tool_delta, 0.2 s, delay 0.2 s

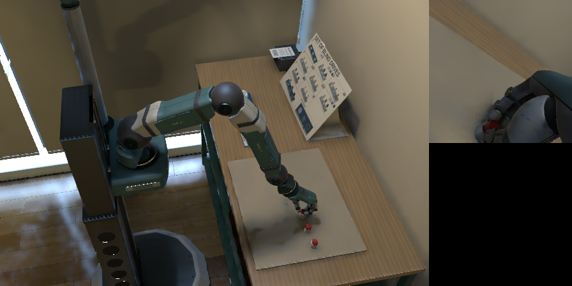R 308 1385 982, 0 100 0, 99 0 -13, 10, tips 15 36 124, 24 61 125, 7 60 125. Base. Camera 1434, -1 72 69, 100 1 0

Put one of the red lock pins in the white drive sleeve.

R504498471500500499490t501512496i499496499m500494497
